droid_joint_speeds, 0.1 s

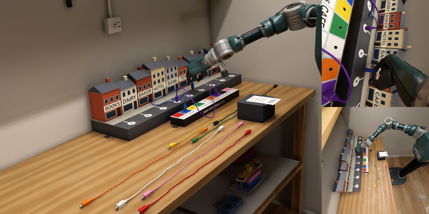R joints 89 39 -112 77 37 -30 12, 750 -204 105, 53 -46 -71, 64 77 -2, 13, tips 15 27 125, 15 67 126, 6 43 75, -10 40 66, -21 39 60. Torso joints 693. Base. Camera -220 1153 550, 62 -71 -32, -77 -64 -8

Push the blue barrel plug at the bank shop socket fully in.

[-0.01, 0.12, 0.08, 0.22, 0.03, -0.15, 0.15, 0.86, 0.000, 0.000, 0.000, 0.000, 0.000, 0.000, 0.000, 0.000, 0.000, 0.000, 0.000, 0.000, 0.000, 0.000, 0.000, 0.000, 0.000, 0.000, 0.00]
